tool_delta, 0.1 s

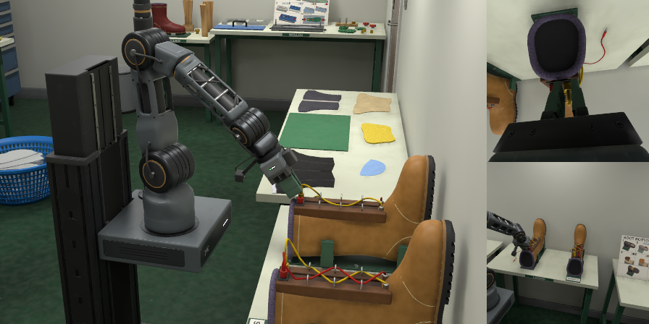R 122 623 1421, 57 82 -7, 11 2 99, 14. Base. Camera 799, 0 36 93, 100 0 0

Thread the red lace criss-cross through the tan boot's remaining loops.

R501500495500500500507 B500500500
